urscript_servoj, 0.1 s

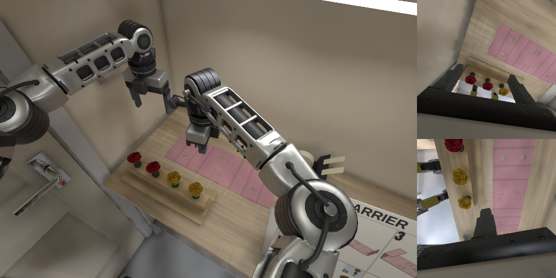R joints 103 21 -90 75 -79 98 -35, 508 -91 216, 0 0 -100, 100 -1 0, 0. L joints 110 0 -114 28 120 -98 25, 597 102 250, 0 0 -100, 0 -100 0, 94. Torso joints 401. Camera 193 -193 655, 62 17 -77, 29 -96 2
servoj([1.8007, 0.3710, -1.5630, 1.3089, -1.3868, 1.7141, -0.6120]) # right
rq_move(255) # right
servoj([1.9238, 0.0071, -1.9839, 0.4803, 2.0915, -1.7051, 0.4360]) # left
rq_move(37) # left
set_torso([0.401])

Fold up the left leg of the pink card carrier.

servoj([1.7998, 0.3487, -1.5670, 1.2857, -1.3867, 1.7103, -0.5351]) # right
servoj([1.9104, 0.0097, -1.9812, 0.4893, 2.0822, -1.6874, 0.4404]) # left
